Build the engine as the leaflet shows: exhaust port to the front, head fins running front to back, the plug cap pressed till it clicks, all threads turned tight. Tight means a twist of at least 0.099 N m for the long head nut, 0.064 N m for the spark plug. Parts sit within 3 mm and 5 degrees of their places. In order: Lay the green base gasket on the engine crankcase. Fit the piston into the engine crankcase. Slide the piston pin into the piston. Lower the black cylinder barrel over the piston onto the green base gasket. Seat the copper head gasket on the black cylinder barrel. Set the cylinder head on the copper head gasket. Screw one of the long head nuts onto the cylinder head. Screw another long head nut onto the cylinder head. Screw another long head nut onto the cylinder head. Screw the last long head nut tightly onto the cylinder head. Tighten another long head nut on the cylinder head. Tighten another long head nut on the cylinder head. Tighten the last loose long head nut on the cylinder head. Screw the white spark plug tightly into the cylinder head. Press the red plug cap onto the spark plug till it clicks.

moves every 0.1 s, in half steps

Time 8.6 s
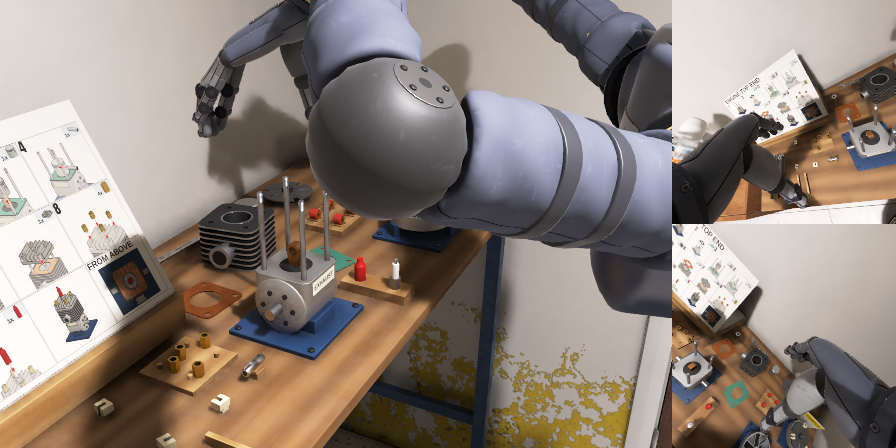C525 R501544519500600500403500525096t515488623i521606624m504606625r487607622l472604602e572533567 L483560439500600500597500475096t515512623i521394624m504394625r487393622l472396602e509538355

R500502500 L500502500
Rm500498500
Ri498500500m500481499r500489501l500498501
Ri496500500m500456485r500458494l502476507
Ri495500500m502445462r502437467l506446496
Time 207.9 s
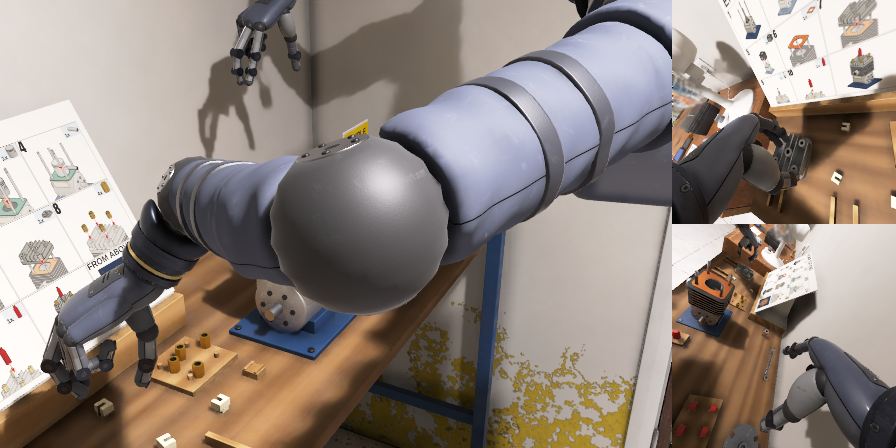C525 R472573560500600500432500427096t515488623i524604625m507606625r490540566l479539559e565520579 L443616402500600498597500525044t515483624i524424626m506424625r490460566l478461560e505544340

L457536451502416501500e470518542
L460534454502420501500e469516546
L465530462501430502500e474516543
L471524469499446502500
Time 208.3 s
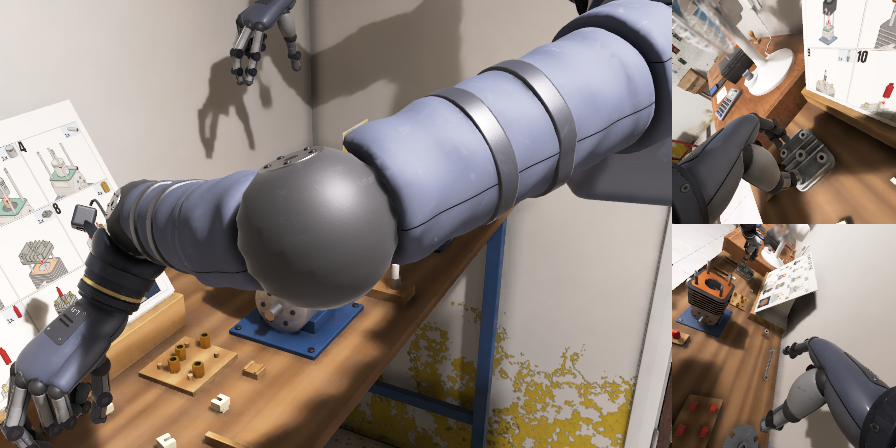C525 R472573560500600500432500427096t515488623i524604625m507606625r490540566l479539559e565520579 L434622393500600500569500572044t515483624i524424626m506424625r490460566l478461560e499549349

L481516478499464502500
L491510487500478500500
hold
hold
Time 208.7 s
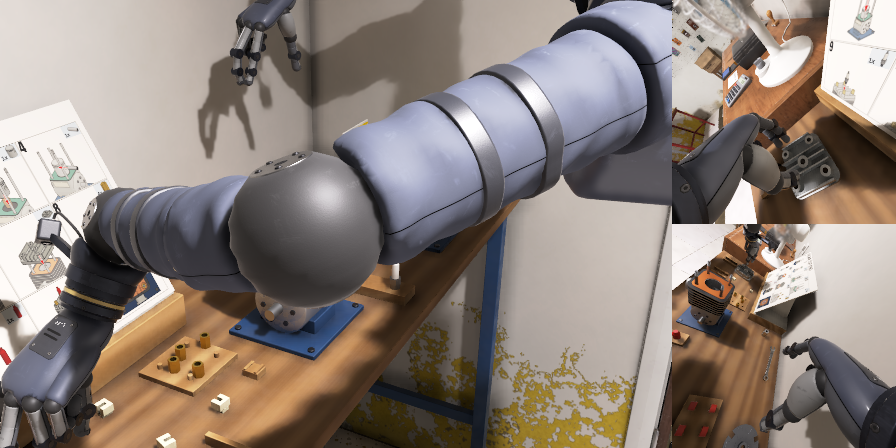C525 R472573560500600500432500427096t515488623i524604625m507606625r490540566l479539559e565520579 L432624390500600500558500581044t515483624i524424626m506424625r490460566l478461560e497551353

hold
hold
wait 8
L500508500
L498514499
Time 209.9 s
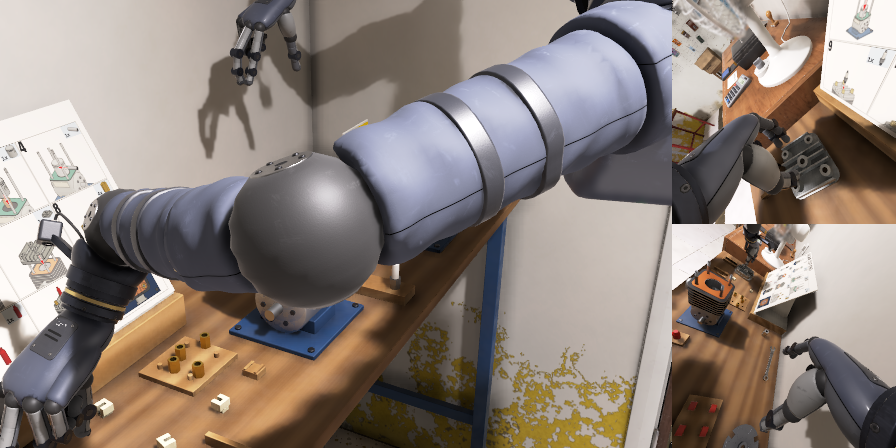C525 R472573560500600500432500427096t515488623i524604625m507606625r490540566l479539559e565520579 L432624390500600500559500581044t515483624i524424626m506424625r490460566l478461560e497551353

L498524499
L500532500
L499540502
L499544502
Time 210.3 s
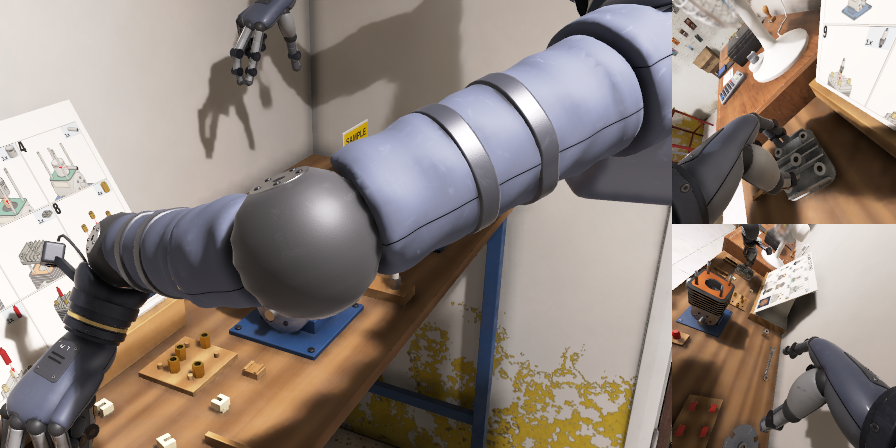C525 R472573560500600500432500427096t515488623i524604625m507606625r490540566l479539559e565520579 L432631390500600500559500581044t515483624i524424626m506424625r490460566l478461560e497554355

L500542500499500502500
L500536500
L500530500
L500522500
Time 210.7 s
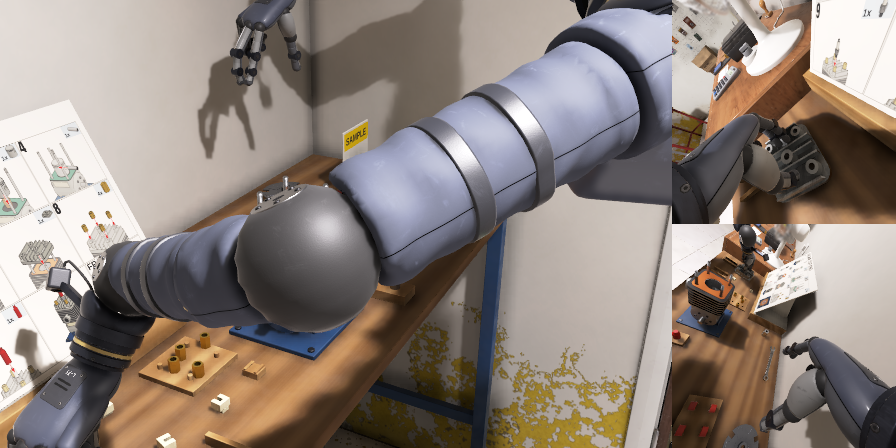C525 R472573560500600500432500427096t515488623i524604625m507606625r490540566l479539559e565520579 L432638391500600500559501581044t515483624i524424626m506424625r490460566l478461560e497558357

L500516500
L500510500
hold
hold
hold
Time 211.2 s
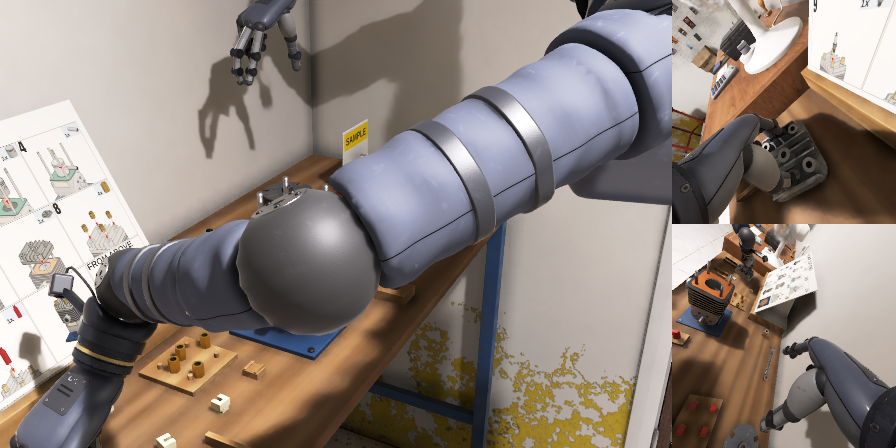C525 R472573560500600500432500427096t515488623i524604625m507606625r490540566l479539559e565520579 L432640391499600499559501581044t515483624i524424626m506424625r490460566l478461560e497559358

Lm500499500
hold
Lm501498500
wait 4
Lm499500501
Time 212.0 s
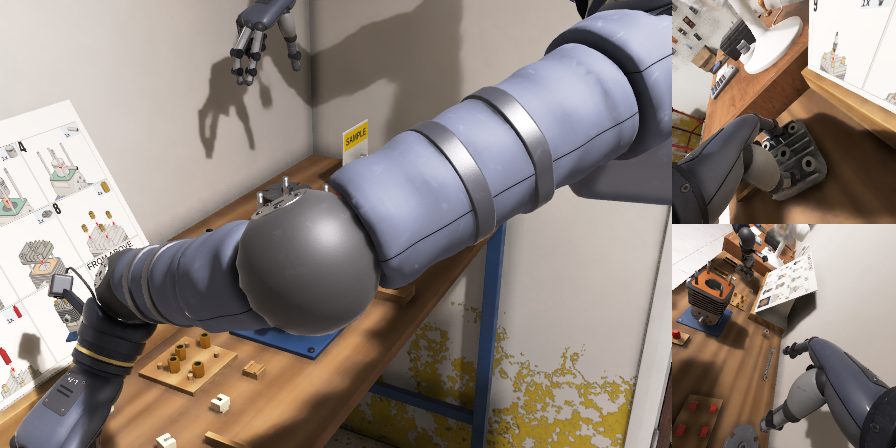C525 R472573560500600500432500427096t515488623i524604625m507606625r490540566l479539559e565520579 L432640391499600500559501581044t515483624i524424626m506423626r490460566l478461560e497559358

hold
Lm499501500
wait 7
Lt500495500i500505500m500505500
hold
Lt500495500i500505500m500502500
